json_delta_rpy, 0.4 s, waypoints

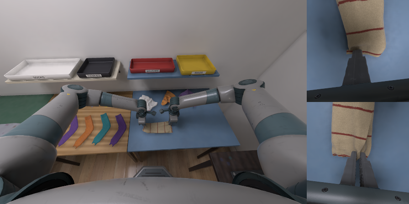R 513 -137 44, 0 0 -100, 100 1 0, 9. L 509 77 24, 0 0 -100, -100 0 0, 0. Base. Head 0 52. Camera 133 0 806, 62 0 -79, 0 -100 0

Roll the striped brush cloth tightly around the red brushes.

{"right": {"position": {"x": -3.9, "y": 0.5, "z": 16.9}, "grip": 0.06}, "left": {"position": {"x": -1.3, "y": -0.1, "z": 27.7}, "rotation": {"roll": 0.1, "pitch": 0.0, "yaw": 0.0}}, "base": {"forward": 0.1, "left": 0.0, "turn_left": 0.0}, "head": {"pan": 0.0, "tilt": -0.1}}
